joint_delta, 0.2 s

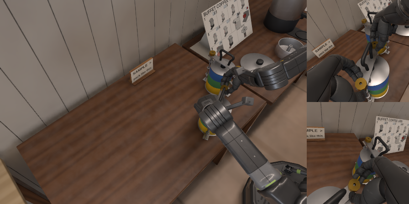R joints 104 -10 -96 59 61 -93 127, 610 94 188, 27 20 -94, 61 -79 1, 25, tips 15 26 124, 24 68 125, 6 65 125, -10 43 56, -22 42 51. L joints 90 46 -72 67 111 -72 -15, 591 239 192, -22 -27 -94, -77 64 -1, 26, tips 15 -26 124, 24 -68 125, 6 -66 126, -10 -43 56, -22 -42 51. Torso joints 247. Base. Camera 507 728 883, 35 -47 -81, -81 -58 -1

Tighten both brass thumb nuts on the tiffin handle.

R479588543605462592359511t500493499i500504500m500508500r500498503l500500500 L530570433651387624779510t500506500i500494500m500493500r500501502l501501500 T499 B500500500
